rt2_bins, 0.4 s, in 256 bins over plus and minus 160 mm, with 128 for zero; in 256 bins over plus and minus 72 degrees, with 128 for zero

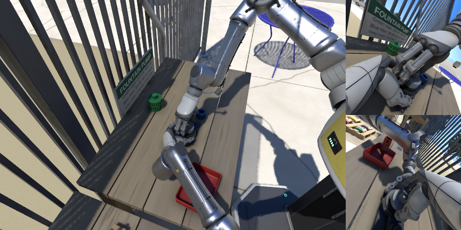R 599 -190 70, 1 1 -100, 52 85 1, 66, tips 12 10 134, 26 92 136, 7 92 136, -11 44 71. L 603 -185 34, -66 -63 -41, -69 73 0, 69, tips 12 -9 134, 26 -95 136, 7 -94 135, -11 -47 60. Camera 604 348 729, 7 -67 -74, -100 -9 -1

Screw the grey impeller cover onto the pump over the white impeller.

0 126 127 127 129 128 148 93 128 128 128 128 128 128 128 128 128 128 128 128 128 128 128 128 128 128 122 128 128 128 128 128 128 128 128 128 128 128 128
